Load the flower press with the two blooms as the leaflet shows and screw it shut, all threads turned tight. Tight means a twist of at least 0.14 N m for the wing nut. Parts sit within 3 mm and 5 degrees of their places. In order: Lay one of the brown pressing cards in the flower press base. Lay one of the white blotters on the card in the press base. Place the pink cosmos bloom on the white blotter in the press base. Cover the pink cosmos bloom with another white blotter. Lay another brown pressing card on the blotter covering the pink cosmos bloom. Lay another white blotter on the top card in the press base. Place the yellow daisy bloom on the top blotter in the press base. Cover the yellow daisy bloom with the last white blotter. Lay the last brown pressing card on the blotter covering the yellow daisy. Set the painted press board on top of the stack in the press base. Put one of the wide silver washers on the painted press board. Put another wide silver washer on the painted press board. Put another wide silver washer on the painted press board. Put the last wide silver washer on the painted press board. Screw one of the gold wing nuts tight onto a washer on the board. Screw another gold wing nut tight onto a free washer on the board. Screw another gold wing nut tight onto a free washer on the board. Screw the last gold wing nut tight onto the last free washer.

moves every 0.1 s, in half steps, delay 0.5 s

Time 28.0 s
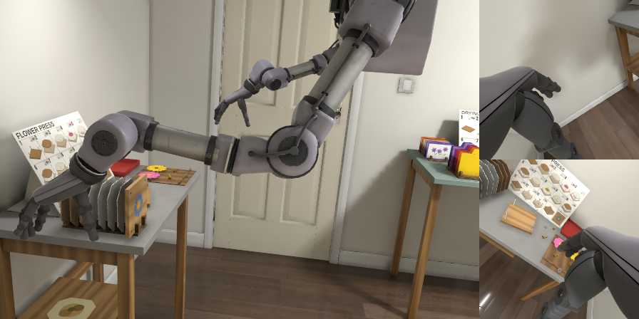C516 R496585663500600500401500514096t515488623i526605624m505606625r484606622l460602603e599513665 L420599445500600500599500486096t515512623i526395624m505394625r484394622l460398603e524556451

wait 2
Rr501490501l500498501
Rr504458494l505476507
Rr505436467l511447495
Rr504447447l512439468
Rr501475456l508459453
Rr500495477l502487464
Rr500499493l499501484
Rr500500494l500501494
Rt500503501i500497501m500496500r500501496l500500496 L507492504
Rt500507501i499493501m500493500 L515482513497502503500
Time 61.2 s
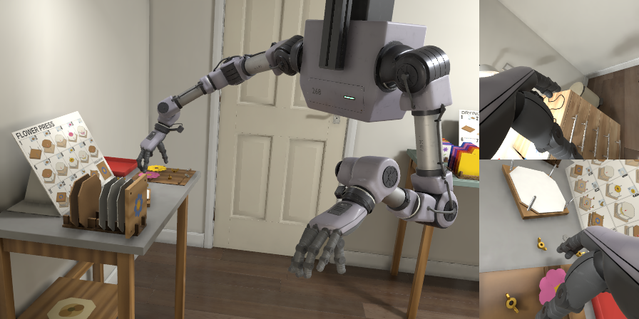C516 R420638684508598516429516432096t514492624i526602625m505602625r489540566l473538559e496539681 L543610444491596472584522549096t515512623i526395624m505394625r484394622l460398603e627602514

hold
R500502500
hold
hold
R500510500
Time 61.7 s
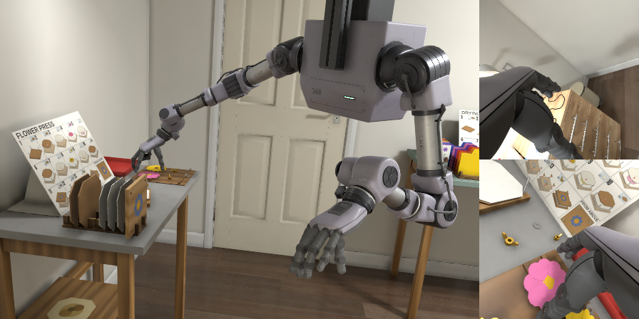C516 R413645691499600500407499463096t514492624i526602625m505602625r489540566l473538559e498552678 L543610444491596472584522549096t515512623i526395624m505394625r484394622l460398603e627602514

R500520500502500501500
R501526498
R500520500502498501500
R500512500
hold
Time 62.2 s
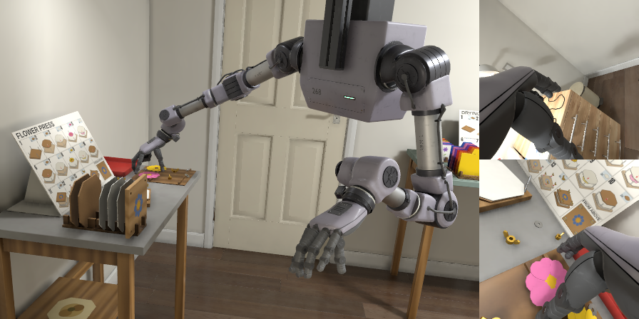C516 R413645691499600500407499463096t514492624i526602625m505602625r489540566l473538559e498553677 L543610444491596472584522549096t515512623i526395624m505394625r484394622l460398603e627602514

hold
hold
Rt501503500m500498500
Rt501506500i500497500m500495500
Rt500506500
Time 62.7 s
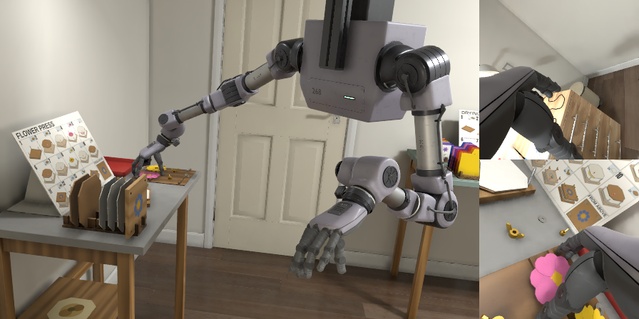C516 R413650691499600501408499462096t514492624i526602625m505602625r489540566l473538559e497558673 L543610444491596472584522549096t515512623i526395624m505394625r484394622l460398603e627602514

Rt500506500i500497500m500495500
Rt500506500i500496500m500495500
Rt500506500m500495500
Rt500501500i500496500m500501500
Ri500499500
Rt500507501m500497500r500500499
Rt500512501i500498500m500495500r500500497l500500498
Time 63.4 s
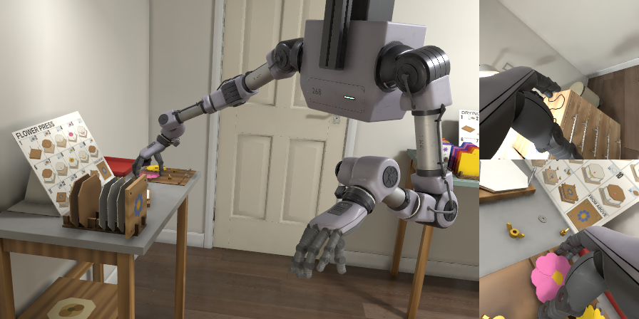C516 R413650691499600501408499462084t515499624i525599626m505597625r489540566l473538559e497558673 L543610444491596472584522549096t515512623i526395624m505394625r484394622l460398603e627602514

Rt500511501
Rr500500497l500500497
Rt501508500i500497501m500495500r500500497
Rl500500498
Ri500496501r500500497l500500498
hold
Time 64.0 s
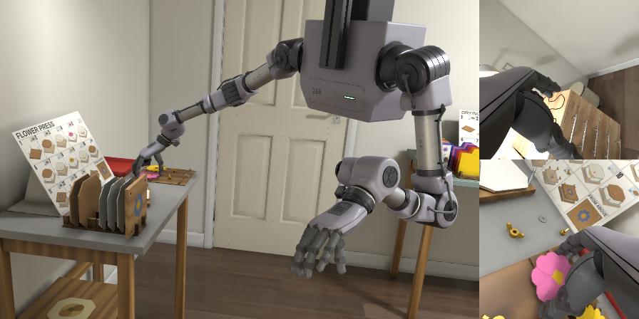C516 R413650691499600501408499462081t515501624i525596626m505597625r489540565l473538559e497558673 L543610444491596472584522549096t515512623i526395624m505394625r484394622l460398603e627602514

R500494500t500508501r500501498l500501498
R501486498
R497472481500494500500
R496458455500486500500r500501499l500501499
R493458423500478500500
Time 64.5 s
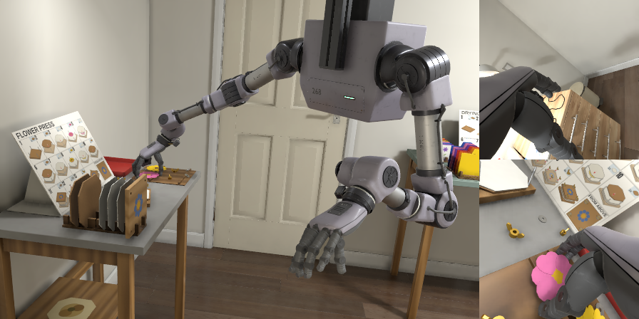C516 R413650691499600501408499462081t515501624i525597626m505597625r489540561l473538555e497558673 L543610444491596472584522549096t515512623i526395624m505394625r484394622l460398603e627602514

R491464398498472499500
R490466379498466499500
R490464373499462498500
R487462368499460498500
R488464366498460499500
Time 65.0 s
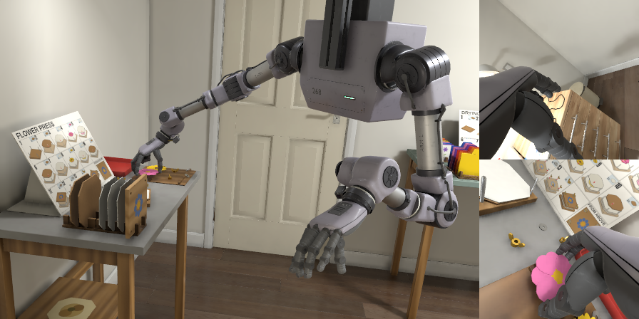C516 R413645687498600502409499458081t515501624i525596626m505597625r488541558l473539553e499552678 L543610444491596472584522549096t515512623i526395624m505394625r484394622l460398603e627602514

R488476372498462499500
R489490383498466499500
R491514398498472499500
R493534421500478500500
R496546455500486500500
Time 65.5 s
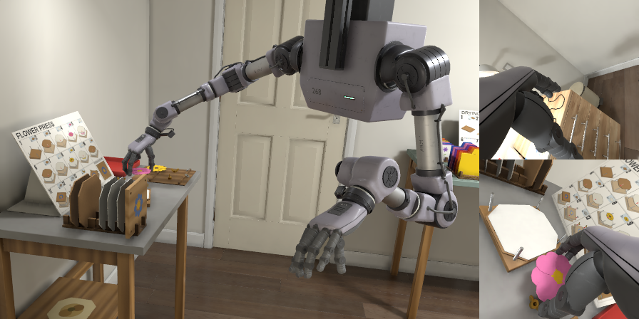C516 R410635656499600501426500432080t515501624i525596626m505597625r488542558l472540553e497546679 L543610445491596472584522549096t515512623i526395624m505394625r484394622l460398603e626602514

R498546485
R500530500
hold
hold
R499500502
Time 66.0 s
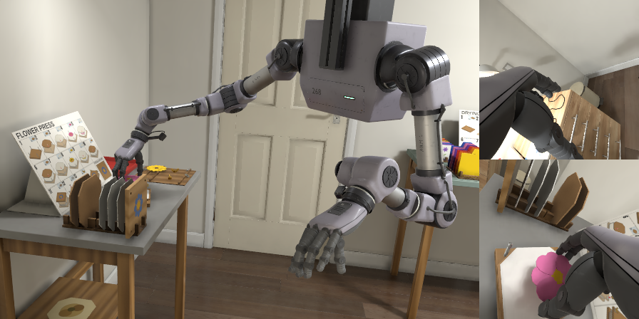C516 R408635628500600500448500415080t515501624i525596626m505597625r488542558l472540553e495566666 L543610444491596472584522549096t515512623i526395624m505394625r484394622l460398603e626602514

R499502502
R501510504
R502518507
R504520507
R503518505
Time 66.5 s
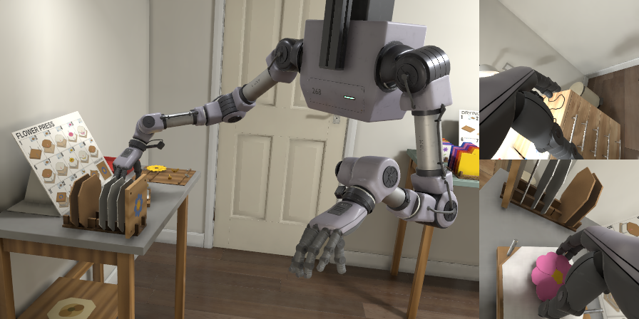C516 R408642626500600500450500413080t515501624i525596626m505597625r488542558l472540553e495571660 L543610444491596472584522549096t515512623i526395624m505394625r484394622l460398603e627602514

hold
Rt500506500i500498500m500496500
Rt500502500i500499500m500499500
Rt500499500i500501500m500501500
hold
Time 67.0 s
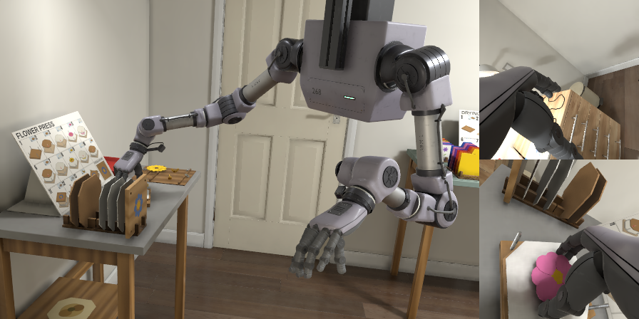C516 R408645627500600500450500413080t515501624i525596626m505597625r488542558l472540553e495572659 L543610444491596472584522549096t515512623i526395624m505394625r484394622l460398603e627602514

R500502500i500501500m500502500
Rt500499500i500502500
Rt500498500i500503500m500504500
Ri500502500
Ri500499500m500504501
